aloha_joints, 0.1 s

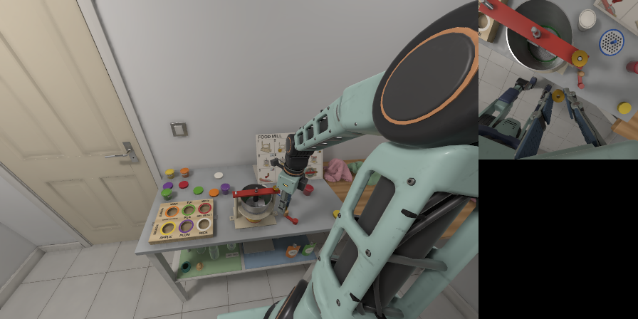R joints 53 11 40 125 -10 47 -51, 381 -105 1035, 0 -1 -100, 70 -72 0, 28. Torso joints 405. Base. Camera 6 124 1557, 80 -10 -59, -13 -99 0
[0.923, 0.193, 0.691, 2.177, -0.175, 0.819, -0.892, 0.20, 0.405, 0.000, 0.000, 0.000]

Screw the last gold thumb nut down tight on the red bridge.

[0.929, 0.153, 0.769, 2.176, -0.134, 0.858, -1.181, 0.14, 0.405, 0.000, 0.000, 0.000]
